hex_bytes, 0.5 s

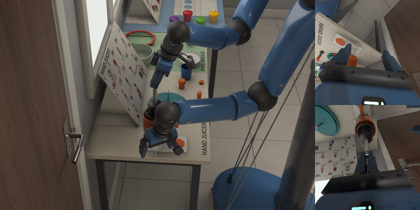R -5 904 1252, -34 94 3, -7 0 -100, 10. L 1 1041 1061, -15 94 31, -90 0 -44, 92. Base. Camera 1984, 0 63 78, 100 -1 0

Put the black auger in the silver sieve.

8558008E3800800800FFF80080080080080080006A800800800
